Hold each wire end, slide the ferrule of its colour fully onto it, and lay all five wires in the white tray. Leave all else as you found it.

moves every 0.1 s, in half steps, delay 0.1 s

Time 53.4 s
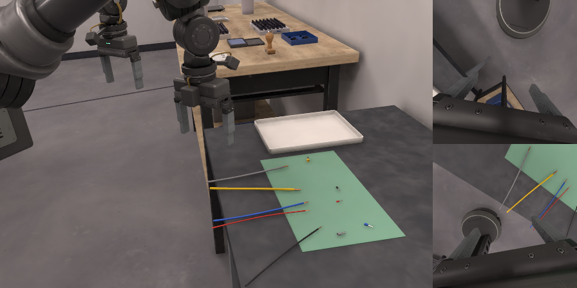C527 R488592436500600500579500439110e488491383 L432581502500600500421500561110e376493524

hold
R502498500
R508496499502504498500
R520492498503508496500
R535486494507514493500
R549480488511518493500
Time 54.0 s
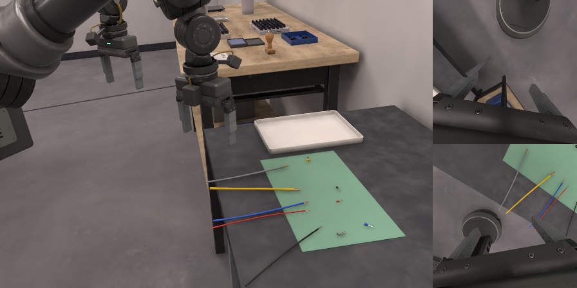C527 R490591436501600501577500437110e488492381 L432581502500600500421500561110e376493524

R560476482513524490500e488508449
R570474477513528488500e485508445
R577472472515532488500e486518439
R581474468519534488500e487530431
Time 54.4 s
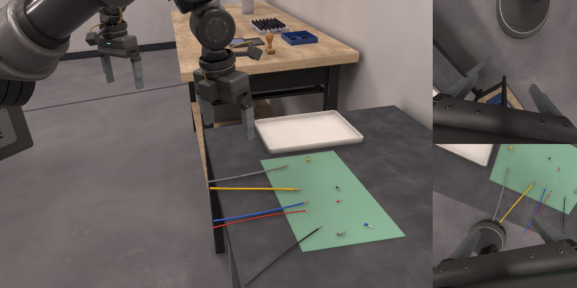C527 R502587433509599509566501425110e486494371 L432581502500600500421500561110e376494524

R584476459519536488500e487538429
R581482454519538490500e488546433
R577488452519538494500
R573496455520538496500
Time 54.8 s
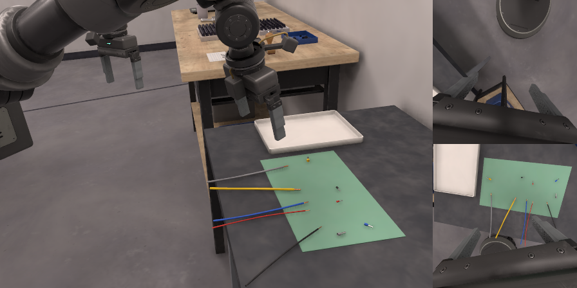C527 R519582425519596519546508411110e483502356 L432581502500600500421500561110e376493524

R567506459520536498500
R560514464518534500500e499574462
R553522473516530502500e505578473
R546526484515526504500e508572485
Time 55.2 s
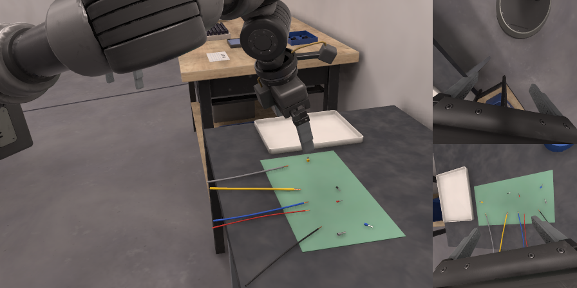C527 R533583416526593527522521405110e482515346 L432581502500600500421500561110e376493524

R539528493515522504500e512566499
R534528502513520504500e515564506
R530526510511516505500e516554512
R524524515509512505500e518546518
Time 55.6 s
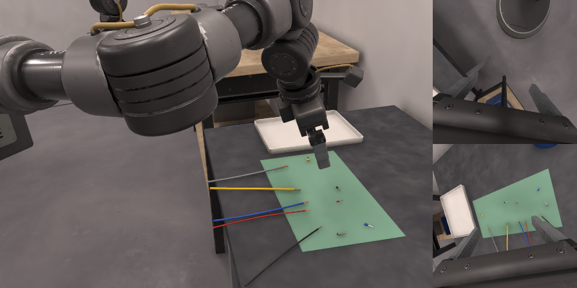C527 R541588414528591532505532405110e485529345 L432581502500600500421500561110e376493524

R518520518507510505500e517540520
R515514520504508503500e515532520
R512510519504506503500e512524517
R508508513e510518513 L498500500
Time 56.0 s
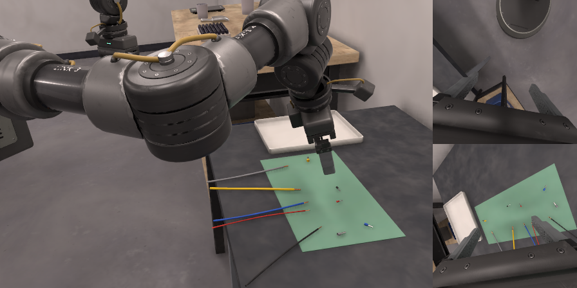C527 R546593418527590535497537407110e488538349 L432581502500600500421500561110e376493524

R505504507e505512507
R503502506e502504504
R500498502500502500500
hold
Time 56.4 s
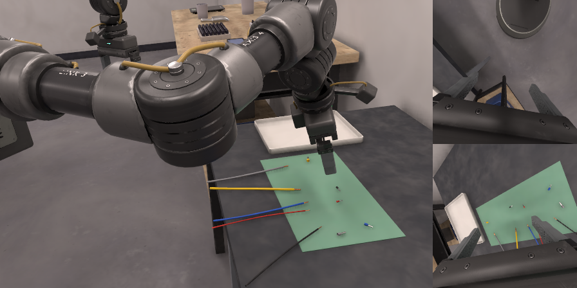C527 R547594420526590536495538408110e489541351 L432581502500600500421500561110e376493524

R500500500500500500500
R500500500
R500500500500498500460
R500502500496490499460
R500506502491480495460
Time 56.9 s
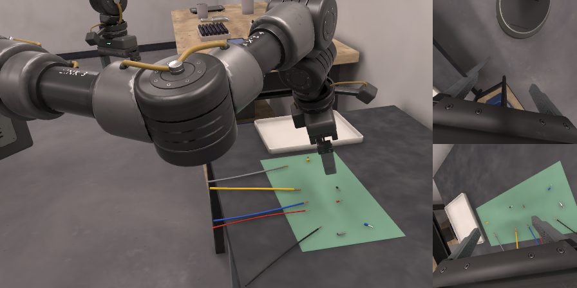C527 R547594420526590535496538407103e489540351 L432581502500600500421500561110e376493524

R500512504485468492460
R502516504479458491460e518512528
R502518504477452491460e516496530 Le500502500
R504516503477448491460e516484528 Le500500500
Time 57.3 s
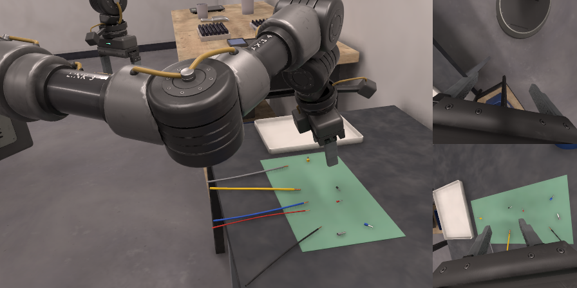C527 R548597420523592531521526406052e492543356 L432581502500600500421500561110e376493524

R502518502477444493470e516482528
R502520504477440493500e516480532 Le500500500
R502526504473428493500e519480540
R504530503469416494500e521478552 Le500500498
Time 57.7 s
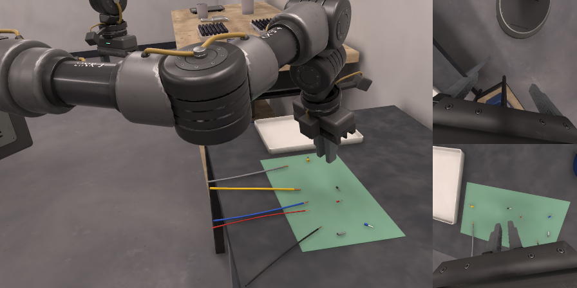C527 R548601421517596524559510420014e495540362 L432581502500600500421500561110e376493524

R504532503469406496500e522476562 Le500500498
R505532505469404498500e520474566
R503532506474404501500e519472570
R505532507476408503500e515464575
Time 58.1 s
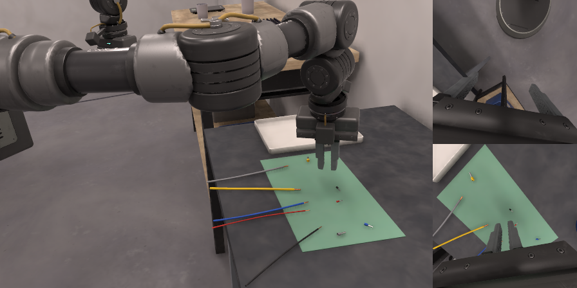C527 R549607422507599511596496473014e499535374 L432581502500600500421500561110e376493524

R511534511482424504500e514474581
R518532514487442506500e512490579
R520534518492464503500e509506573
R521532520496480500500e504512562
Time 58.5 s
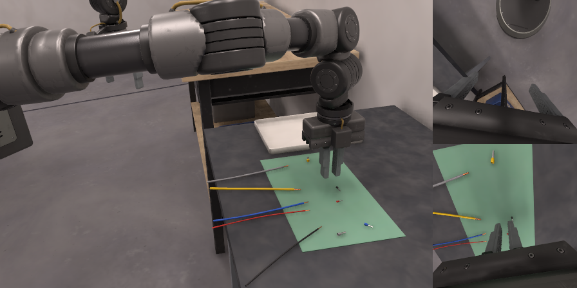C527 R552613424501600502598499519014e502530390 L432580502500600500421500561110e376493524

R516524518498492500500
R510512513
R505504507
hold
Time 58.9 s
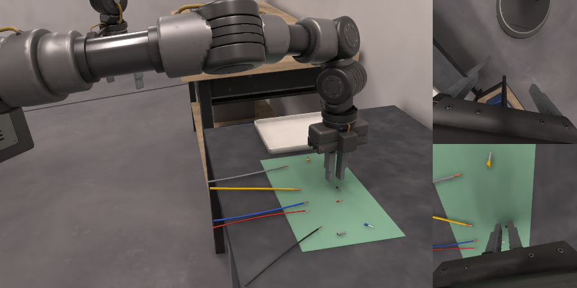C527 R555618428500600500596500528014e503532400 L432581502500600500421500561110e376494524

hold
hold
R500502500500502500500
R502504498
R501508496500502500500
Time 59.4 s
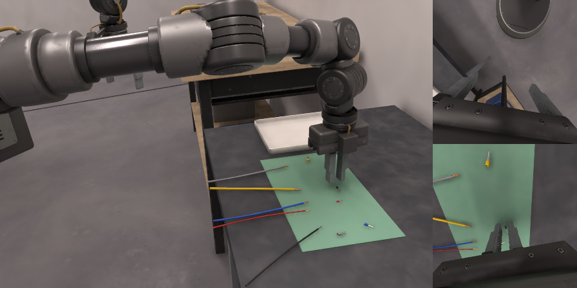C527 R555619428500600500596500527014e503533400 L432581502500600500421500561110e376494524

R501510496
R500512498
R500512500
R500510502
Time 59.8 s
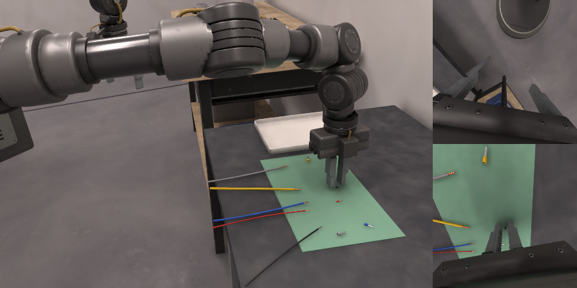C527 R556621427500600500596500527014e503534401 L432581502500600500421500561110e376494524

R500508502
R498508500
R498506500
R500500500
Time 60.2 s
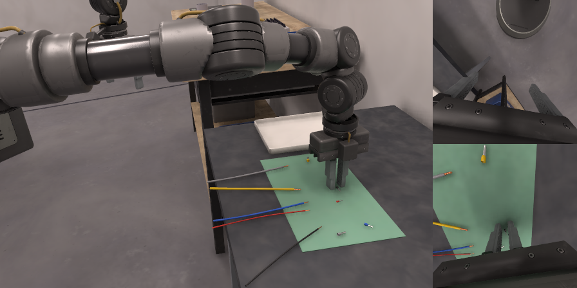C527 R556623428500600500596500527014e503535401 L432581502500600500421500561110e376494524

hold
hold
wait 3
R498500500500500500486
hold
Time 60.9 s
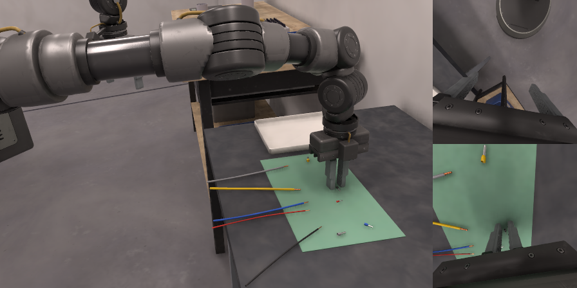C527 R556623428500600500596500527014e503535401 L432581502500600500421500561110e376494524

hold
hold
hold
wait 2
Le497484488
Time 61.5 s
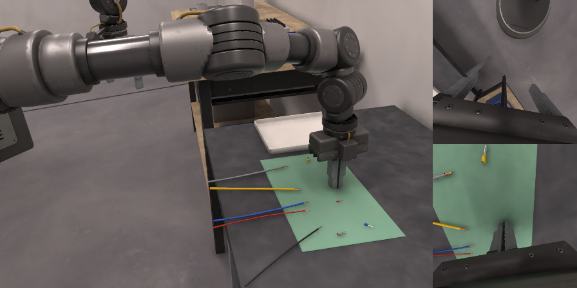C527 R556623428500600500596500527003e503535401 L432581502500600500421500561110e376494524

Le493470479
Le491464473
L500500500500500500460e493468473
R500496500 L504500498498492496460e494482487
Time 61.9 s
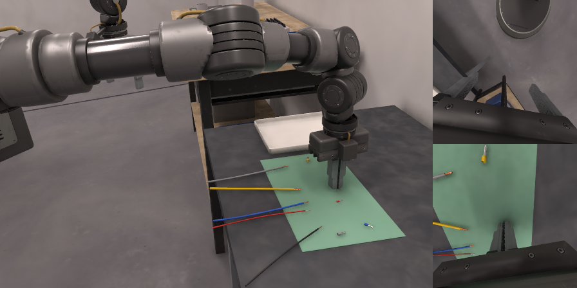C527 R556623428500600500596500527003e503535401 L432581502500600500421500561110e375489521

R500490500 L511502495497484492460
R500480500500502500500 L521504491492468487460
R498470502500504502500 L531508488488454481460
R493464509500506502500 L540510483483440478460
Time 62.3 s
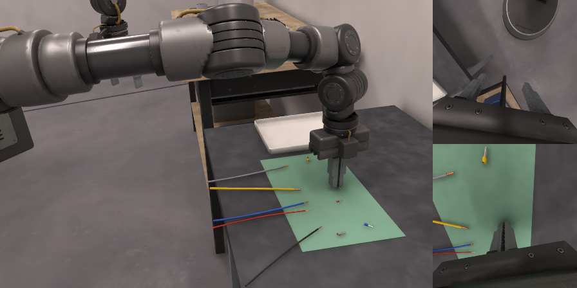C527 R556621427500600500596500526003e503534401 L434581501505600498414505552072e374488521

R486464520500508502500 L546510480477432475460
R480470531500510504500 L550508478471428475471
R475474539501512506500 L550508480467428476500
R468478548499514508500e497482527 L550510480465430478500
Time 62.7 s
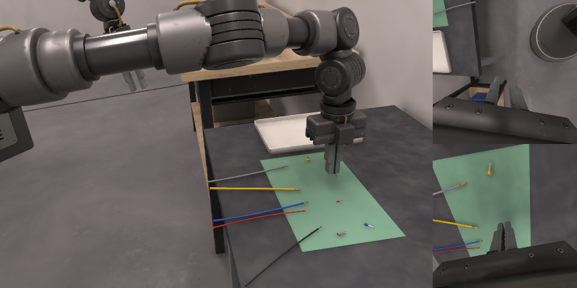C527 R553614431498600501598502521003e503531401 L444583497524596489403525505014e373496530

R466480553499516508500e496478529 L550510480461432479500
R466480553501516506500e498484529 L550508480455434479500
R464480553501516506500e496480529 L550506480451434482500
R464480553501516508500 L550506478448438484500
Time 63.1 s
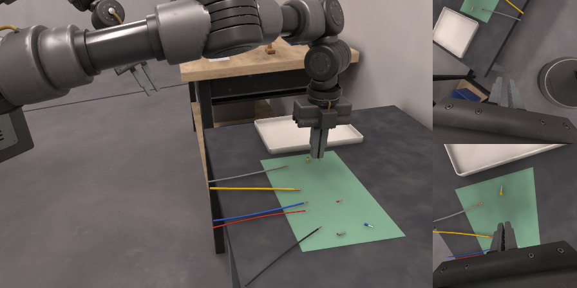C527 R547610441494600501599506510003e502527407 L454585492545587481418532452014e373509539

R464480553499516508500 L548508478446442485500
R466480553499516508500e492480535 L548506480442444487500
R466482553499516506500 L548506480438446488500
R466480553499516506500e492482531 L548504480436450488500
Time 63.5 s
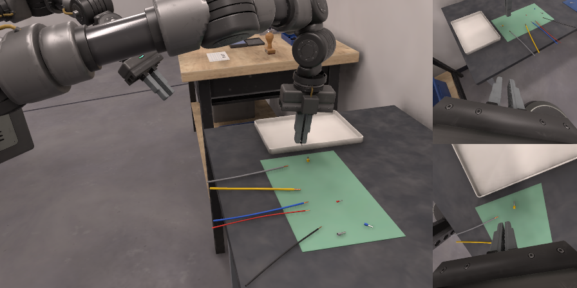C527 R540606452489599502599512498003e501524413 L464586488563573473450512414014e373525545

R464480553499516508500e490484535 L546504478434454490500
R466480553499516508500e489484538 L546504480431458493500
R466480553499516508500e487482538 L546506480429462493500
R467480555499516508500 L546506480427464493500
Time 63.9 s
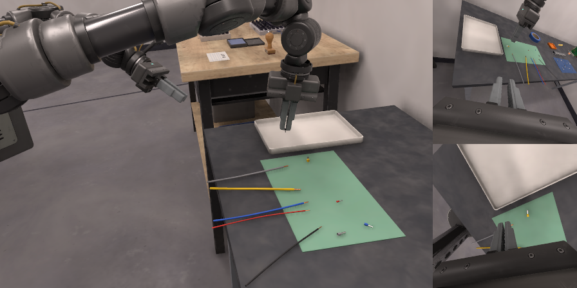C527 R533602463484599502598516487003e499520421 L474587484577554467481470406014e372546547

R464480553499516506500 L546504480425468493500
R462482549499516506500e488484530 L546502478423474494500
R459482541499514508500 L546502478423478494500
R452482536499514506500 L544502478421482494500
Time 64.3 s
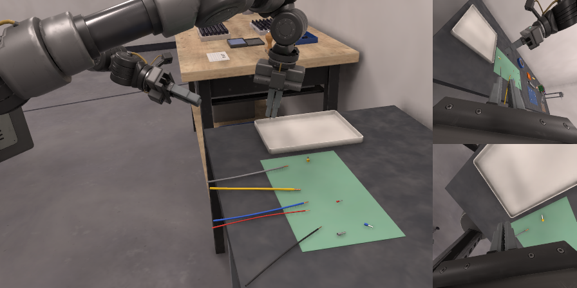C527 R526598474480598503595521475003e496517428 L484588480587532463498426433014e371569542

R447482529499514506500e497480492 L544504480421486496500
R444484521499510506500e499478488 L546506478431492497500e512560432
R445486515499508506500 L547506476445496495500e522538433
R453490510499508504500 L546510478463498497500
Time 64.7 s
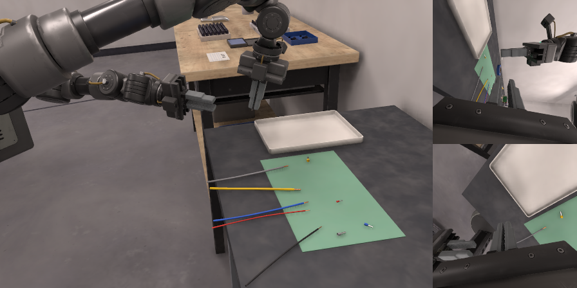C527 R515594480476597504591524467003e495513428 L493589476592509461502402481014e372587529

R462492505 L544512478478498499500
R472496501 L532508484
R480498499 L521506489498500498500
R486498498 L510502497
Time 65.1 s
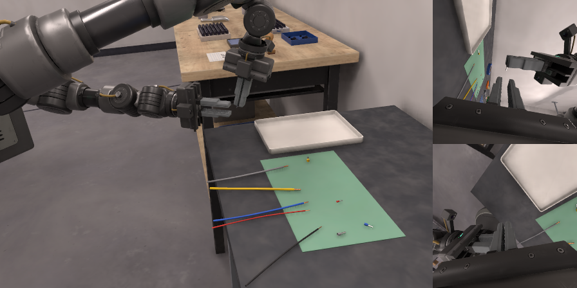C527 R508593482474597504589526463003e496513424 L502592472592500461500400500014e377589518

R492498499500502500500
R496500499
L500500498
hold
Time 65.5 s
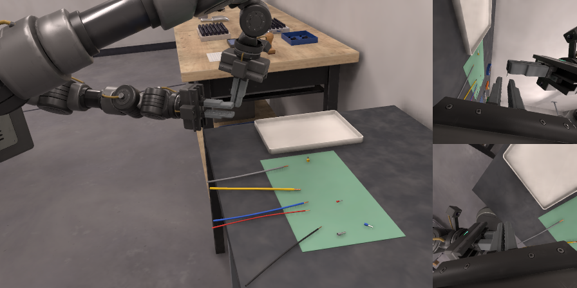C527 R505593481474596505589526463003e496513423 L503592472592500461500400500014e378589516

hold
hold
R498500496
R495500491
R494500487
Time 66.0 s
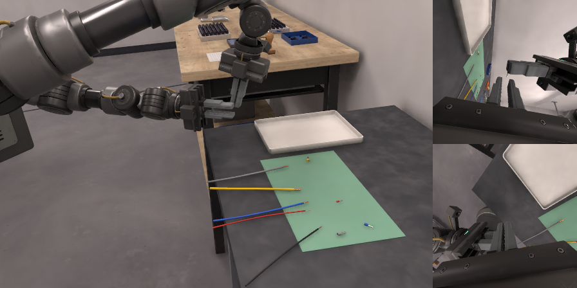C527 R505593481474596505589526462003e497513422 L504592471592500461500400500014e379589516

R494500487
R497498490
R497498494
hold
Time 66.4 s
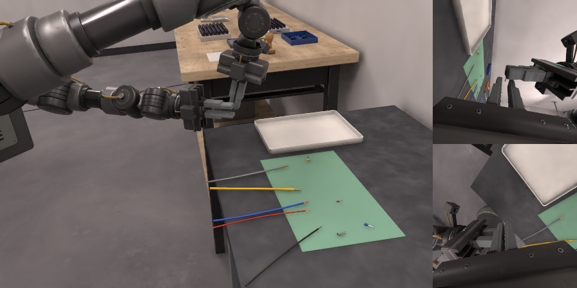C527 R504593478474596505589526463003e497513419 L504592471592500461500400500014e379589516

hold
hold
L498498500500500500486
hold
L500500500
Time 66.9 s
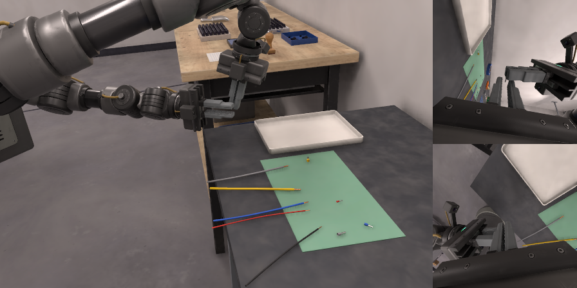C527 R504593478474596505589526462003e497513419 L503592471592500461500400500005e378589516

hold
L500500500
hold
hold
R498500500500500500511
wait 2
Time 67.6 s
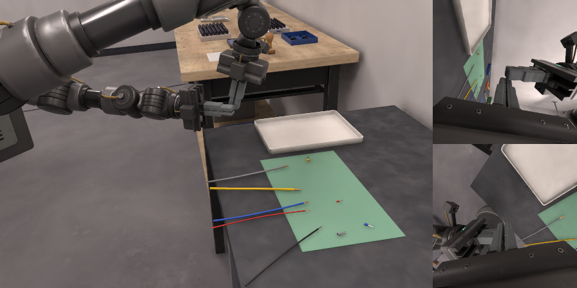C527 R504593478474597505589526463003e497513419 L503592471592500461500400500001e378589516

hold
R502498502500498500500
R507498507
R521498509504488498500
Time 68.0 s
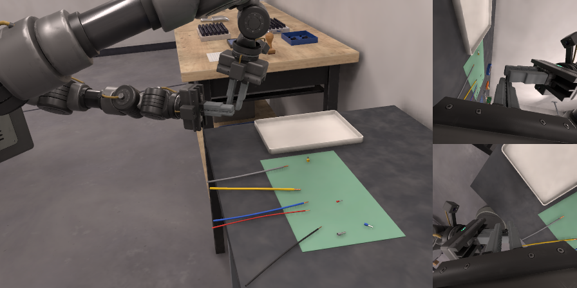C527 R504593478474596504589526463014e497513419 L503592471592500461500400500001e378589516

R541500505507470495500
R561502490513448490500
R577506468518426486500e496484499
R575512438520408483500e504486465
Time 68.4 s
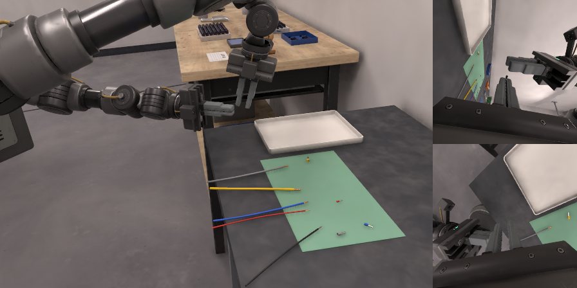C527 R512593479476597504596524483014e496512423 L503592472592500461500400500001e379589516

R561520410520400481500e513496426
R542526386518396480500e520514389
R529530373516396480500e518524367
R520532369514396480500e509528362
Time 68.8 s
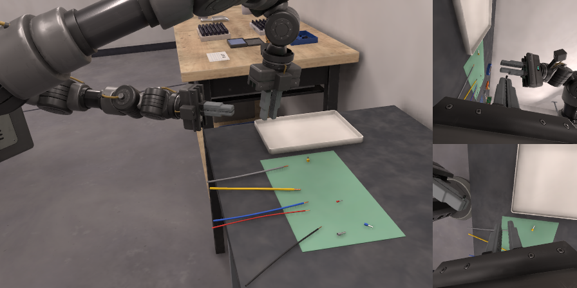C527 R525597462486599505586510550014e498511410 L503592472592500461500400500001e378589516

R517532365510396481500e498534359
R517532365505396479500e491544366
R518530369503398479500e482552369
R518532367501398480500e474564376
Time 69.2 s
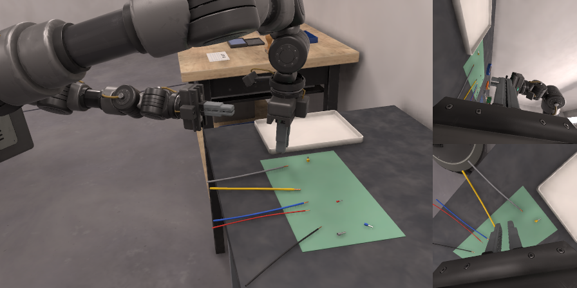C527 R529603434496600506530495595014e499519381 L503592471592500461500400500001e378589516

R516534367499398480500e464574377
R515534377498410482500e463578398
R513536392496428484500e461572416
R511536410495450489500
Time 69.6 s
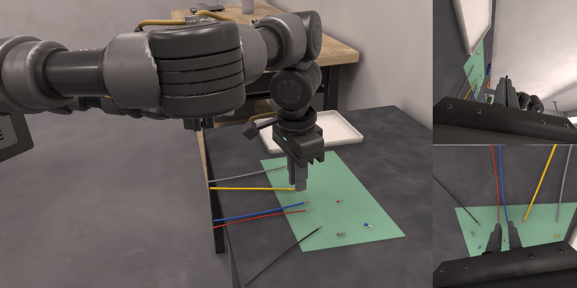C527 R532610408505600507461495592014e492533356 L503592471592500461500400500001e379589516

R510534432497472494500
R506528453498488498500
R502520471
R502510486
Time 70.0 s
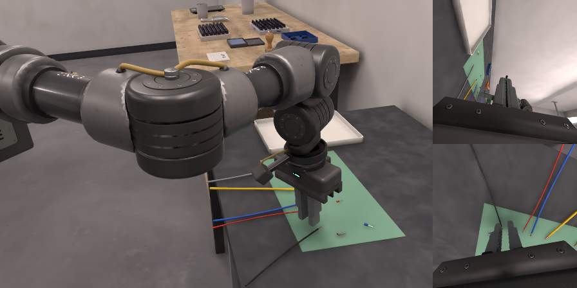C527 R534617392508599507439499580014e486542347 L503592471592500461500400500001e378589516

hold
hold
hold
hold
R500506498
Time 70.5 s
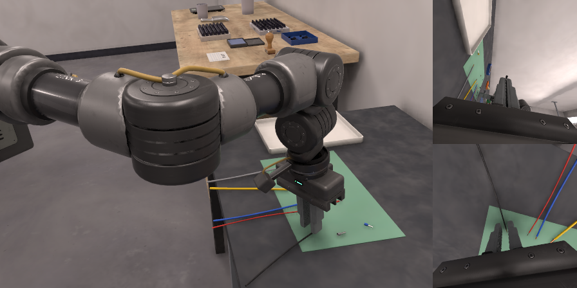C527 R535619391508599507439500580014e486543346 L503592471592500461500400500001e378589516

R500514498
R500516498
R500514500
R500510500
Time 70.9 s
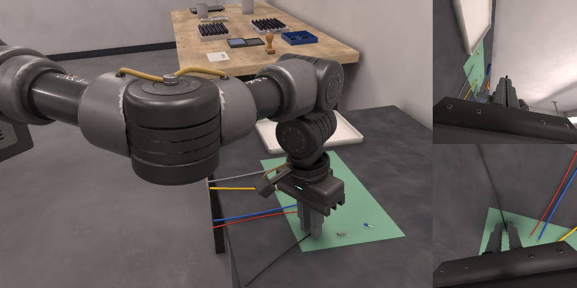C527 R535621390508599507439500580014e486543346 L503592471592500461500400500001e378589516

hold
hold
R498500500500498500486
hold
hold
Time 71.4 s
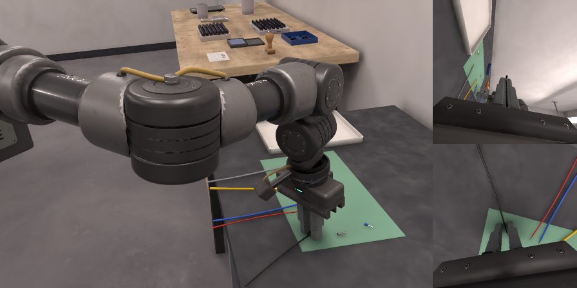C527 R535622390508599507439500579014e486543346 L503592471592500461500400500001e378589516

R500500502
hold
hold
hold
R500490500500502500500
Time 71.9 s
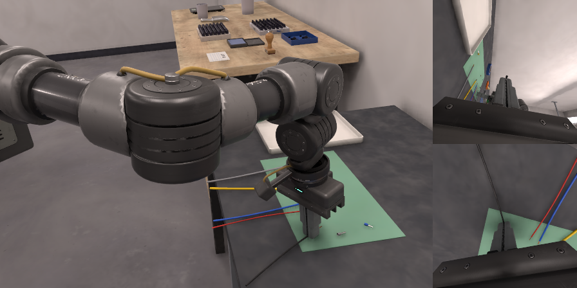C527 R535622390508599507439500579002e486543346 L503592471592500461500400500001e378589516

R498480500500504498500
R498472502500506496500
R498470502499506494500
R500468504501506492500e495492493 Le500500500
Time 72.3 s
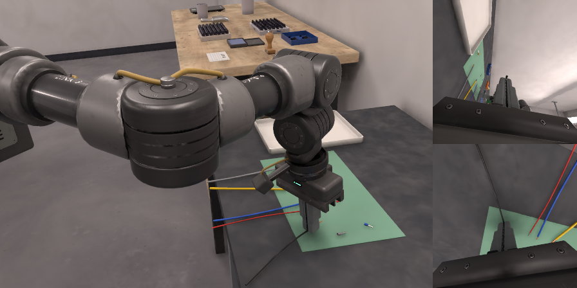C527 R535618390510599506441501581002e485543345 L503592471592500461500400500001e378589516

R501470506501508492500e495486489
R499474508499510494500e499484494
R500478514501510494500e502486502 Le500498500
R500486516501510496500e502492502
